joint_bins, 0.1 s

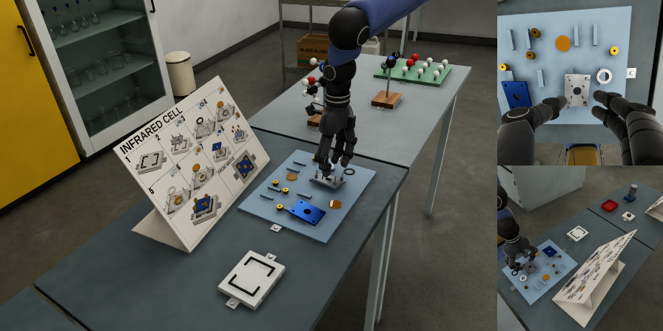R joints 107 31 -113 102 -71 11 -98, 778 -123 62, 1 5 -100, -20 -98 -5, 43, tips 0 -34 177, 15 32 178, -15 32 178. Torso joints 622. Camera 489 719 684, 46 -68 -57, -86 -49 -10

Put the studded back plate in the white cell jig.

126 134 130 131 135 126 127 74 128 128 128 128 128 128 128 128 128 128
